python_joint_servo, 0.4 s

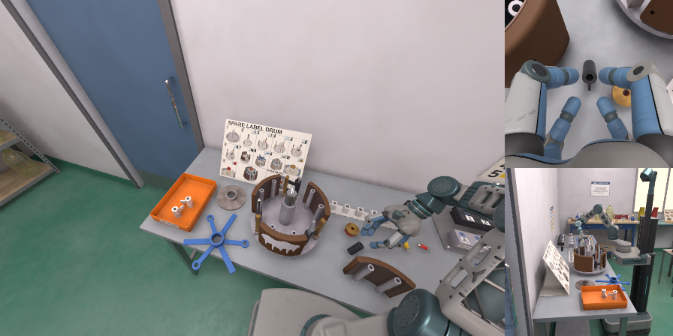R joints 64 -37 29 107 -43 66 21, 411 -149 97, -29 45 -84, 92 -10 -38, 42, tips 0 -31 158, 31 0 158, 0 30 157, -30 0 158. Torso joints 585. Base. Camera 18 185 739, 68 20 -71, 28 -96 0
arm.servo_j([1.111, -0.651, 0.514, 1.872, -0.750, 1.156, 0.369])
arm.gripper.move(0.042)
arm.move_thumb(0.000, -0.031, 0.158)
arm.move_index(0.031, 0.000, 0.158)
arm.move_middle(0.000, 0.030, 0.157)
arm.move_ring(-0.030, 0.000, 0.158)
torso.move(0.585)
base.move(0.000, 0.000, 0.000)

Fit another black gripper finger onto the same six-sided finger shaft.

arm.servo_j([1.121, -0.683, 0.511, 1.892, -0.711, 1.131, 0.350])
arm.move_ring(-0.031, 0.000, 0.158)
